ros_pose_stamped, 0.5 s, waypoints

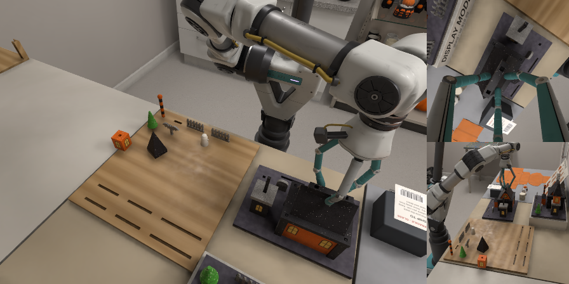R 483 215 186, 4 0 -100, -100 -1 -4, 33, tips 0 -24 199, 19 11 199, -19 11 199. Base. Camera 857 118 651, -61 -30 -74, -46 89 1
pose: {position: {x: 0.4832, y: 0.2154, z: 0.1856}, orientation: {x: -0.711, y: 0.703, z: -0.012, w: 0.014}}
gripper: {position: 0.0328}
thumb: {thumb_x: 0.0000, thumb_y: -0.0241, thumb_z: 0.1991}
index: {index_x: 0.0192, index_y: 0.0110, index_z: 0.1990}
middle: {middle_x: -0.0191, middle_y: 0.0114, middle_z: 0.1992}
base: {forward: 0.0000, left: 0.0000, turn_left: 0.000}

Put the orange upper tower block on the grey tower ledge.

pose: {position: {x: 0.4835, y: 0.2141, z: 0.2063}, orientation: {x: -0.711, y: 0.703, z: -0.012, w: 0.014}}
gripper: {position: 0.0520}
thumb: {thumb_x: 0.0000, thumb_y: -0.0348, thumb_z: 0.1991}
index: {index_x: 0.0298, index_y: 0.0173, index_z: 0.1993}
middle: {middle_x: -0.0301, middle_y: 0.0175, middle_z: 0.1995}
